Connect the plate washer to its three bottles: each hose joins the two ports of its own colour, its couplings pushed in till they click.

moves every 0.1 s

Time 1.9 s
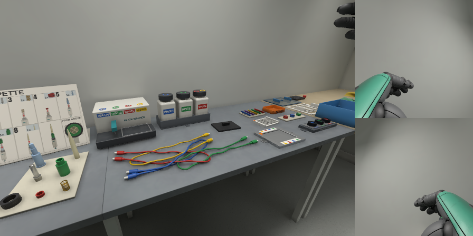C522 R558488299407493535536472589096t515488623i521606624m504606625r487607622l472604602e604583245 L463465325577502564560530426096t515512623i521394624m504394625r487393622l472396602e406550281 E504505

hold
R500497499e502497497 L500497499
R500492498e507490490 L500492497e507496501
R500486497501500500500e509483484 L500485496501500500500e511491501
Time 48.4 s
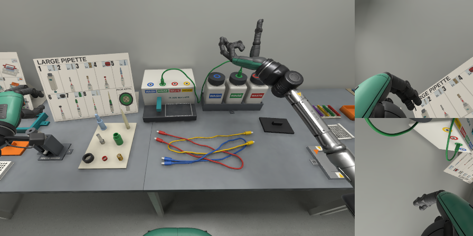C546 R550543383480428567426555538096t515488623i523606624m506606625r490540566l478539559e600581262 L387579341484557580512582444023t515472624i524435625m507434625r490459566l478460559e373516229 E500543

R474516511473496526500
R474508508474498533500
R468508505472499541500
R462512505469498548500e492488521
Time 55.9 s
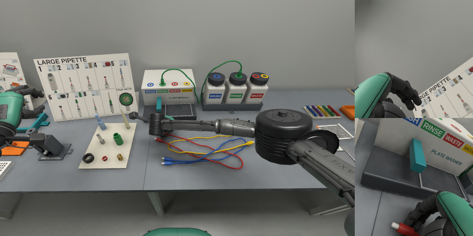C546 R484638354489599505535499594012t515532625i524559626m506559625r490540566l478539559e555563296 L387579341484557580512582444023t515472624i524435625m507434625r490459566l478460559e373516230 E500543

Rm500495500
hold
Ri499497499m500501501
Rt501511498i499493498m499498499r500501499l500500499
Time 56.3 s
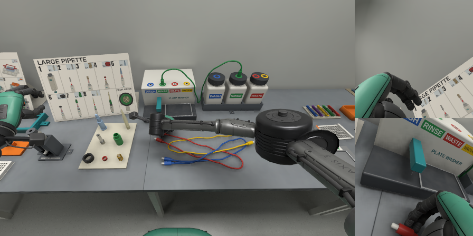C546 R484639354489599505535499594011t515530624i524557626m506556625r490540566l478539559e555563296 L387579341484557580512582444023t515472624i524435625m507434625r490459566l478460559e373516230 E500543

Rt502520494i498489496m499494497r500500497l501500497
Rt503524491i498488495m499491495r500500497
Rt503524491i497487495m500490496r500500497l501501497
Rr500500497
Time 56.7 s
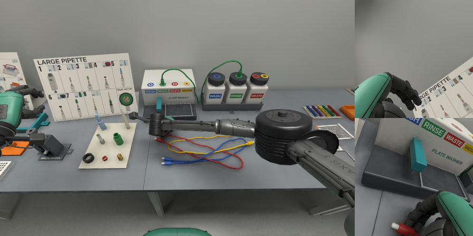C546 R484639354489599505535500594008t515533624i524557626m506556624r490540562l479540556e555563296 L387579341484557580512582444023t515472624i524435625m507434625r490459566l478460559e373516230 E500543

Rr500500497l500500498
Ri497486495r500500497l500500498
hold
Rm499490496r500501497l500501498
R500501499
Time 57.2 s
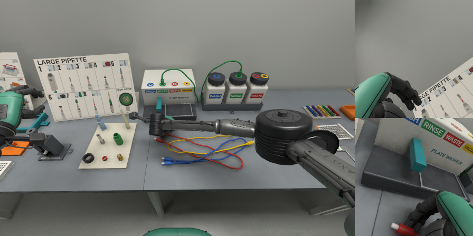C546 R484639354489599505535500594008t515533624i524556626m507555624r490540558l479540553e555563296 L387579341484557580512582444023t515472624i524435625m507434625r490459566l478460559e373516230 E500543

R499490499500498498500
R499477499502496495500t502525491r499501499l500501499
R500463502506492491500
R501457504508488488500e504474509
